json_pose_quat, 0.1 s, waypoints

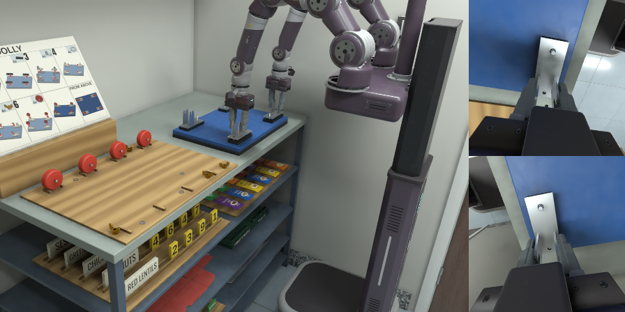R 438 -164 88, 0 0 -100, 100 0 0, 36. L 439 157 90, 0 0 -100, -100 1 0, 36. Base. Camera -264 1432 634, 44 -79 -42, -86 -51 5
{"right": {"position": [0.438, -0.164, 0.088], "rotation": [0.002, 0.706, 0.708, 0.001], "gripper": 0.036}, "left": {"position": [0.439, 0.157, 0.090], "rotation": [0.000, -0.705, 0.709, 0.002], "gripper": 0.036}, "base": [0.000, 0.000, 0.000]}

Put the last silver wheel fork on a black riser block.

{"right": {"position": [0.438, -0.164, 0.086], "rotation": [0.002, 0.704, 0.710, 0.002], "gripper": 0.026}, "left": {"position": [0.439, 0.157, 0.089], "rotation": [0.001, -0.707, 0.707, 0.001], "gripper": 0.026}, "base": [0.000, -0.001, 0.000]}
